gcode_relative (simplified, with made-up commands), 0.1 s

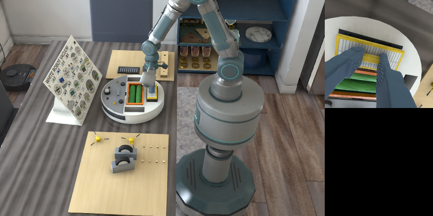R 396 -30 861, -1 15 -99, -3 99 15, 28. Base. Camera 337 1475 2103, 0 -74 -67, -100 -2 2

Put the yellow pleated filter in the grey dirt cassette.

G91 G1 X-0.4 Y0.1 Z-3.3 A0.4 B-0.2 C0.0 S18.9
